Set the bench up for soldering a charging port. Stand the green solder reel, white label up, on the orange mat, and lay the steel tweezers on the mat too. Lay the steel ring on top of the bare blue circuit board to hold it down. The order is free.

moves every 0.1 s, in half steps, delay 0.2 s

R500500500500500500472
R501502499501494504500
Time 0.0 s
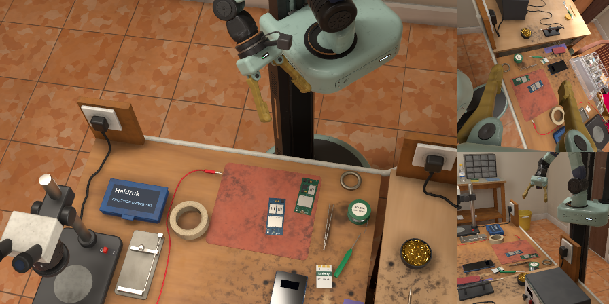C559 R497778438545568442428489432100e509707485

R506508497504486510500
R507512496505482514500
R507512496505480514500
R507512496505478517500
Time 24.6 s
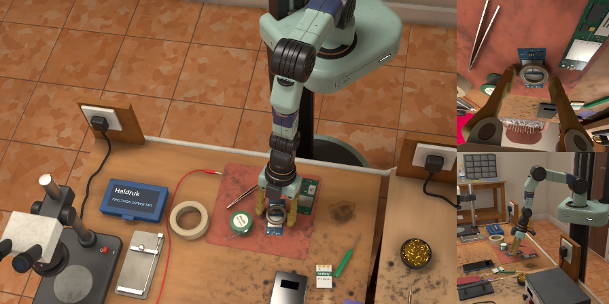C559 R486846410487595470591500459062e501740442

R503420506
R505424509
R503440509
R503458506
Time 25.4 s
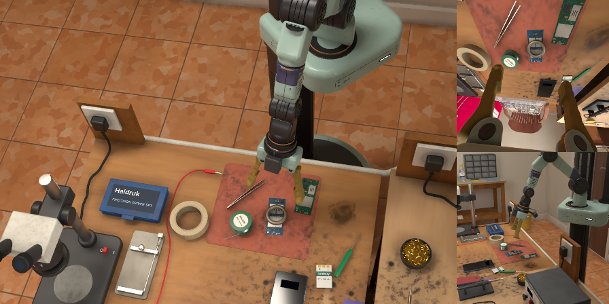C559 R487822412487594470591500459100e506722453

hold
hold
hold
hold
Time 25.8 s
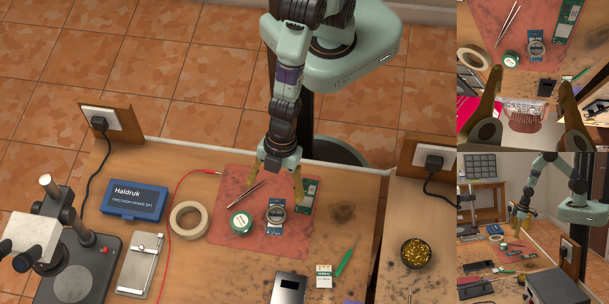C559 R487822412487595470591500459100e506722453

hold
hold
hold
hold
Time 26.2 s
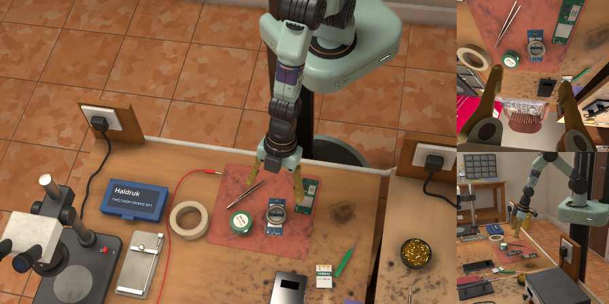C559 R487822412487595470591500459100e506722453

hold
hold
hold
hold
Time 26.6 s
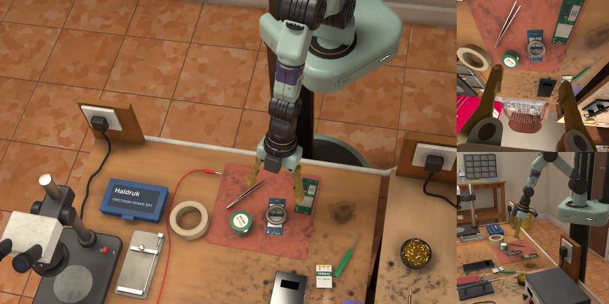C559 R487822412487595470591500459100e506722453

done
